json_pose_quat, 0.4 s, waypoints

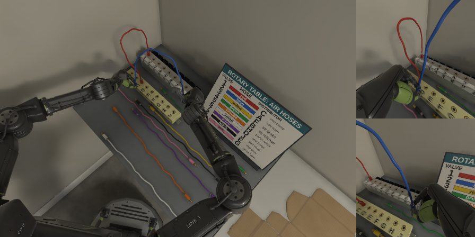R 658 -255 177, 28 48 -83, 87 -50 0, 0, tips 15 37 124, 15 60 126, 7 45 63, -10 43 56, -22 42 51. L 706 -10 144, 23 -51 -83, -92 -40 -1, 2, tips 15 -35 124, 16 -58 126, 7 -45 63, -10 -43 56, -22 -41 51. Base. Camera 165 -306 1034, 41 6 -91, 18 -98 1
{"right": {"position": [0.658, -0.255, 0.177], "rotation": [0.146, -0.828, -0.478, -0.254], "gripper": 0.000, "thumb": [0.015, 0.037, 0.124], "index": [0.015, 0.060, 0.126], "middle": [0.007, 0.045, 0.063], "ring": [-0.010, 0.043, 0.056], "little": [-0.022, 0.042, 0.051]}, "left": {"position": [0.706, -0.010, 0.144], "rotation": [0.156, 0.799, -0.527, 0.246], "gripper": 0.002, "thumb": [0.015, -0.035, 0.124], "index": [0.016, -0.058, 0.126], "middle": [0.007, -0.045, 0.063], "ring": [-0.010, -0.043, 0.056], "little": [-0.022, -0.041, 0.051]}, "base": [0.000, 0.000, 0.000]}

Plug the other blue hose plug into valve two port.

{"right": {"position": [0.658, -0.254, 0.178], "thumb": [0.016, 0.055, 0.117], "index": [0.019, 0.041, 0.119], "ring": [-0.010, 0.044, 0.055], "little": [-0.021, 0.042, 0.051]}, "left": {"position": [0.706, -0.010, 0.145], "rotation": [0.156, 0.798, -0.527, 0.246], "gripper": 0.000, "thumb": [0.017, -0.052, 0.118], "index": [0.019, -0.040, 0.118], "ring": [-0.010, -0.042, 0.056], "little": [-0.021, -0.041, 0.052]}, "base": [0.082, -0.022, 0.066]}
